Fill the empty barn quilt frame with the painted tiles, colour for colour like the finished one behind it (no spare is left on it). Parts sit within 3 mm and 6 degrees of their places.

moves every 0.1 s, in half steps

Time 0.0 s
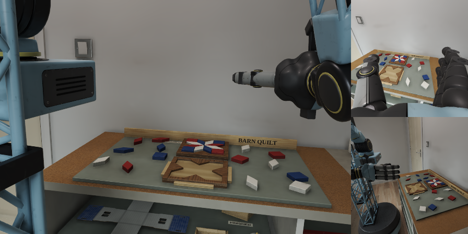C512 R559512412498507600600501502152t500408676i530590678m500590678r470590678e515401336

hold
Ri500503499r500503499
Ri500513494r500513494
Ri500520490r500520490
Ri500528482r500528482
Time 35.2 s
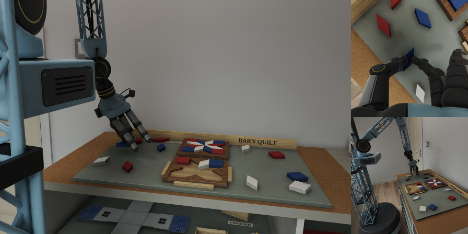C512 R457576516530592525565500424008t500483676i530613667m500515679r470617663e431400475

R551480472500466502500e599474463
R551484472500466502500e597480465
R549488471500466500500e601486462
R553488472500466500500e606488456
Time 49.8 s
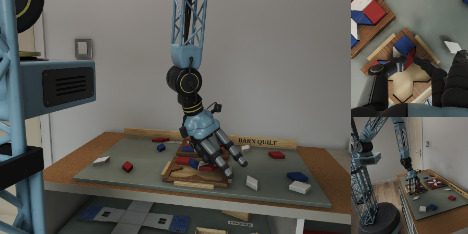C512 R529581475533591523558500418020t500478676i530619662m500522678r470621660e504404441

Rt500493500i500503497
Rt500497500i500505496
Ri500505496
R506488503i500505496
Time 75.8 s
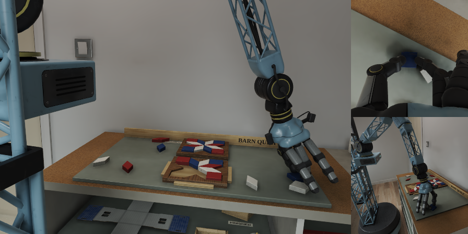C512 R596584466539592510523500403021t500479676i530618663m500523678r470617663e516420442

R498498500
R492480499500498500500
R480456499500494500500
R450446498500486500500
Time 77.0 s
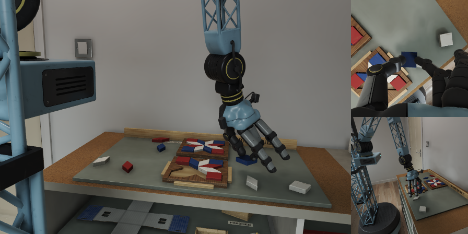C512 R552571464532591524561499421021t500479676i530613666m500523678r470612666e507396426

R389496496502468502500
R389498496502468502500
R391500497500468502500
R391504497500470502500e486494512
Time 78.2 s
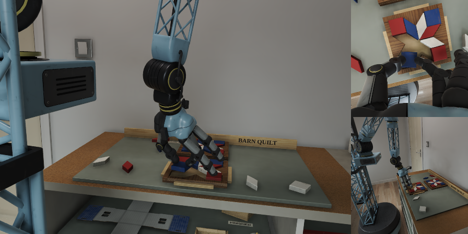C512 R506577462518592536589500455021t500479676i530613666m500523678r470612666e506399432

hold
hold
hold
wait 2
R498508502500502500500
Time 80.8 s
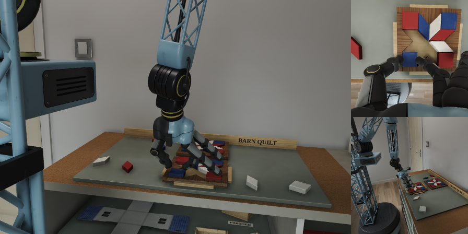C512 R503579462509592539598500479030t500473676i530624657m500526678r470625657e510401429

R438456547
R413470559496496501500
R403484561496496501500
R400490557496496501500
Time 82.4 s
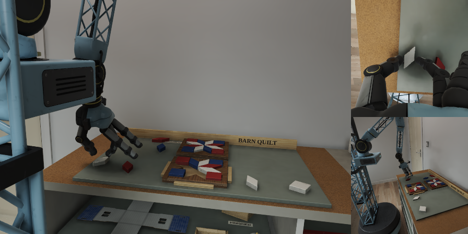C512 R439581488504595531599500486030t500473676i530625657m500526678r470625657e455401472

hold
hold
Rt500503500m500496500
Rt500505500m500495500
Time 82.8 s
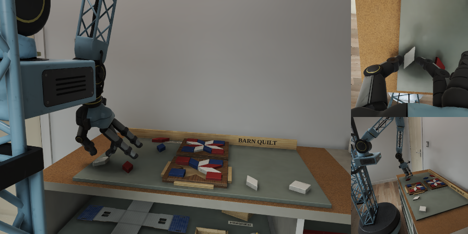C512 R439581488504595531599500486029t500473676i530625657m500525678r470625657e455401472

Rm500495500
Rt500501500m500499500
Rt500504499i500498502m500493498r500499501
Rt500501500i500501500m500498500r500499500
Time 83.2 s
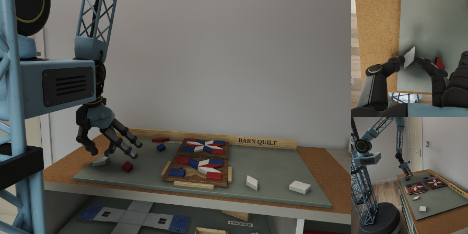C512 R439581488504595531599500486021t500477676i530624657m500521678r470625657e455401472

Rt500502500i500499500m500496499
Rt500506498i500497502m500492497r500497502
Rt500499500i500500499m500500501r500503497
Rt500500501i500503497m500503501r500503497
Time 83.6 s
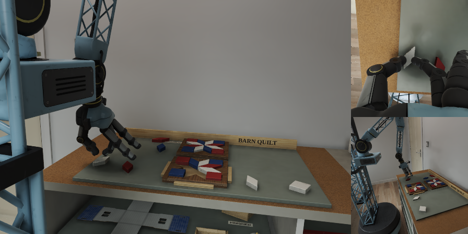C512 R439581488504595531599500486010t500480675i530618663m500514676r470618663e455401472

Ri500503497m500505502r500507494
hold
hold
R504504503500496500500r500504496
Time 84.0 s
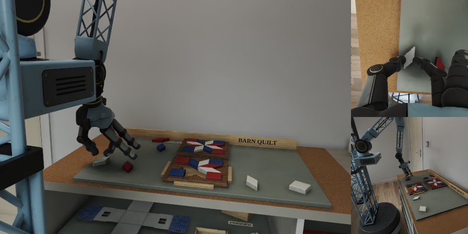C512 R439581488504595531599500486016t500479676i530616664m500519678r470623659e455401472

R506510503500494500500
R506514503
R502516500500498500500r500504496
R500512500
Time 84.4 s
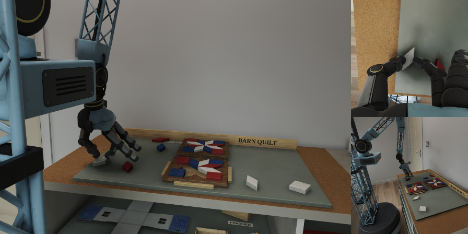C512 R440583488503595531599500489016t500479676i530616665m500519678r470621660e457404473

R500510500
hold
hold
hold
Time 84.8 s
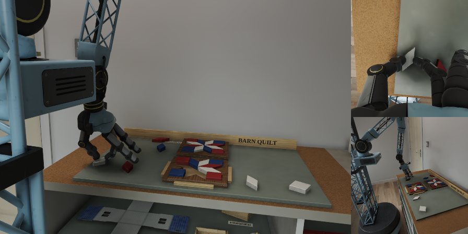C512 R440584488503595531599500489016t500479676i530616665m500519678r470622660e458405474

Rt500504500i500509492m500497500r500503497
Rt500506500m500496500
Rm500495500
Rt500506499m500495500
Rt500506500m500499500
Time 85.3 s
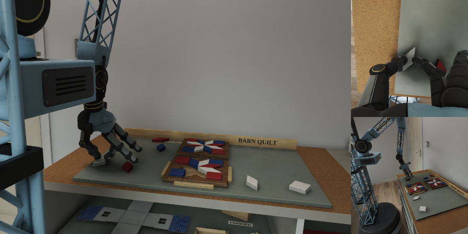C512 R440584488503595531599500489009t500484676i530620661m500516679r470621660e458405474

Rt500506500
Rt500503499i500504497m500495498r500503497
Ri500501499r500501499
Ri500499500r500499500
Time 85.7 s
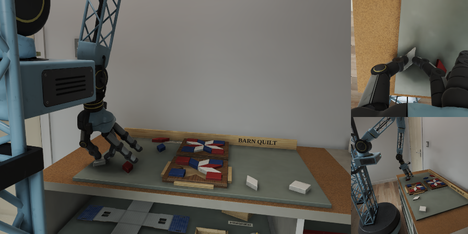C512 R440584488503595531599500489008t500485676i530622660m500517679r470620661e458405474

Ri500497502r500499500
Ri500495504
Ri500494505r500502498
hold
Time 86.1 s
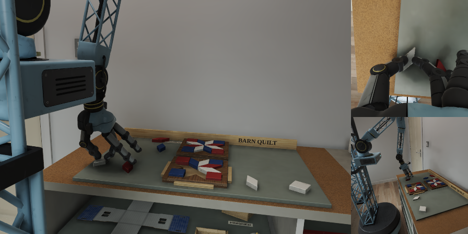C512 R440584488503595531599500489008t500484676i530617663m500516678r470614666e458405474

R504490501500502500500
R510466500500506500500
R523452498500516500500
R537454494500526500500
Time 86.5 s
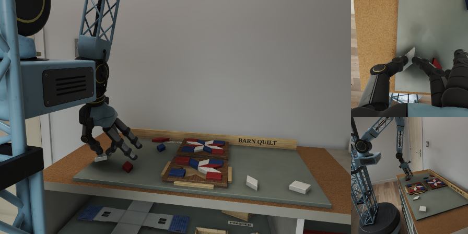C512 R442579488505595531599500484008t500484676i530614666m500516678r470613667e457399469

R550468492498534500500
R556478493500538500500e496474475
R556484493500538500500e497480481
R556486493500538498500e500484486
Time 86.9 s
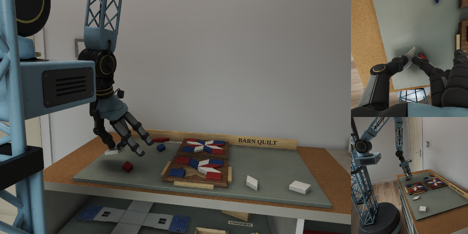C512 R453574486512595529592501460008t500484676i530614666m500516678r470613667e457393463

R556488495498538498500
R556492493498538500500
R554492493500536500500
R556492493500536498500
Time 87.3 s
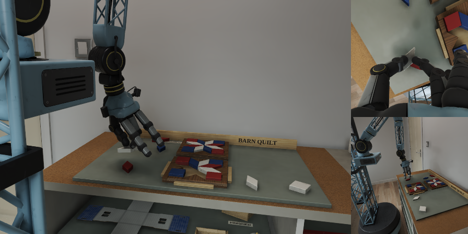C512 R465571485519595524578501437008t500484676i530614666m500516678r470613667e459391461

R556494493500538498500
R554496494500538500500
R556496493500538500500
R556496493498536500500
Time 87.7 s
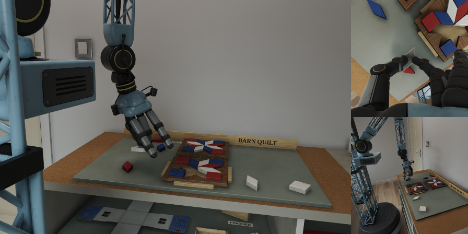C512 R476570484524595518558501419008t500484676i530614666m500516678r470613667e460390459

R554498494498536498500
R554500494500536498500
R556500493500538498500
R558500493500538500500
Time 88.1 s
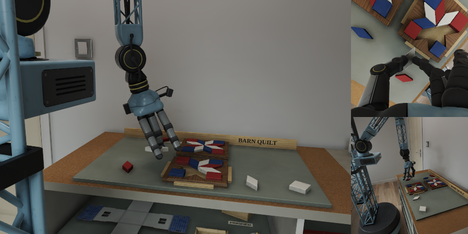C512 R486570483528595512538501407008t500484676i530614666m500516678r470613667e458390461

R554500494498538500500
R554502493498536500500
R556504495500536498500
R556508493500538498500
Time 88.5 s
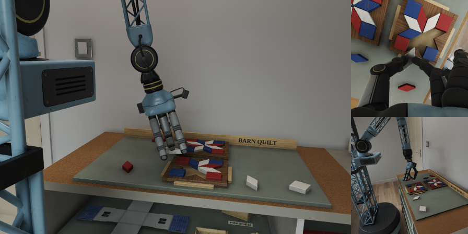C512 R499571481530595503509500400008t500484676i530614666m500516678r470613667e451393466

R554512494498536498500
R545516497498530498500
R535520498500522498500
R525526496500514498500
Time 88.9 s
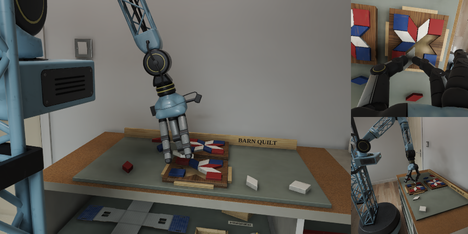C512 R508574480530595496487500401008t500484676i530614666m500516678r470613667e437404478

R515524496500508498500
R502514500
hold
hold
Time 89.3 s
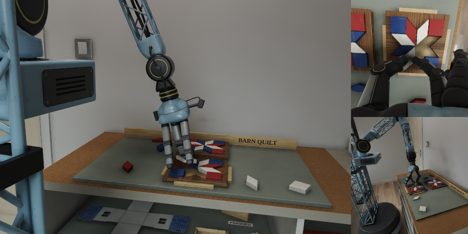C512 R510577480531595495483500401008t500484676i530614666m500516678r470613667e439408480

hold
hold
hold
hold
R501506496
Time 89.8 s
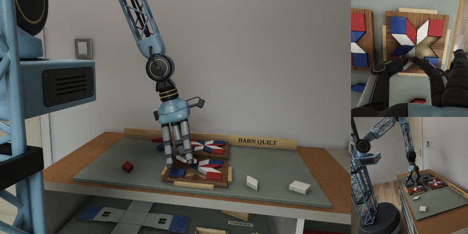C512 R510577480531595495483500401008t500484676i530614666m500516678r470613667e439407480

R501514494
R501518494500500502500
R500516500
R498514502
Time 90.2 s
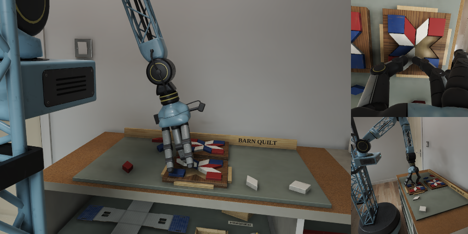C512 R510580479530595495483500401008t500484676i530614666m500516678r470613667e445408479

R498510502
hold
hold
hold
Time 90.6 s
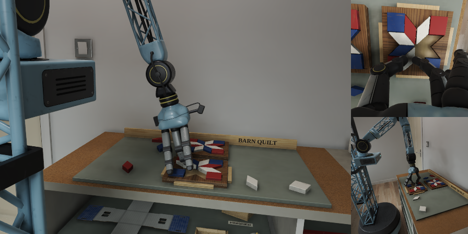C512 R510581479530595495483500401008t500484676i530614666m500516678r470613667e447408479

Rt500502499i500501499r500503498
Rt500499499i500505496m500499499
Rt500496500i500509492m500502500r500512490
Rt500495500i500510492m500503500r500509492
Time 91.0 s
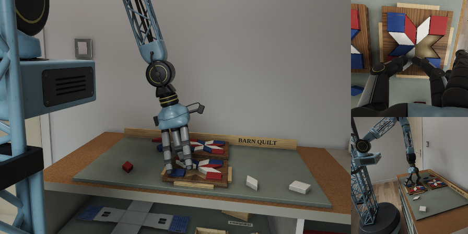C512 R510581479530595495483500401009t500484676i530617663m500516678r470616664e447408479

Rt500495500r500508492
Rt500494500m500502500
Rr500503497
Rt500496501r500503497
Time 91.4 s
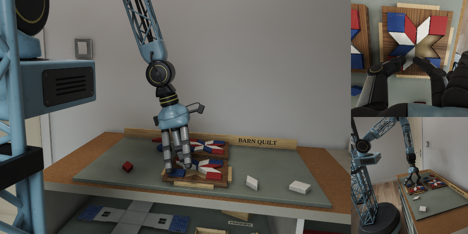C512 R510581479530595495483500401017t500479676i530625657m500519678r470619662e447408479

R497488506r500503497
R496466514500496500500r500503497e434492506
R486454538500486498500t500501500r500503497e410492506
R477458569499476496500e401498508
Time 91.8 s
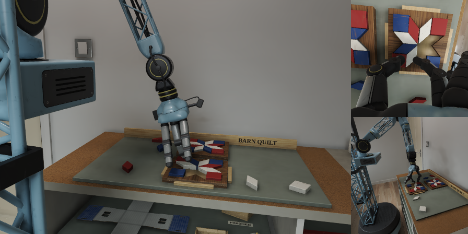C512 R509576483531595496487500401019t500477676i530625657m500519678r470616664e437407480

R470474596499468496500r500505496e405510513
R467484606499466494500t500502500e423514512
R467492606501464494500e442514509
R465494606501464496500r500505496e456512507
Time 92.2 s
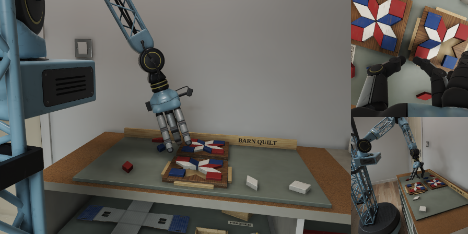C512 R502572503534594503511500401017t500478676i530625657m500519678r470620661e420409482

R465498606501464496500r500505495e469514505
R467500606503464496500r500504496e481512505
R467502606503464496500e491512507
R467506606503464496500e499512508
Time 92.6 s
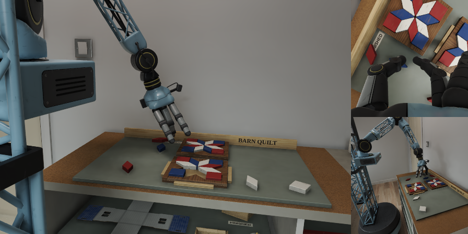C512 R495572525534593512535499407016t500479676i530625657m500519678r470624657e413413484

R467510606505464497500
R467514604505466497500
R470516598505468497500
R472526587503472496500
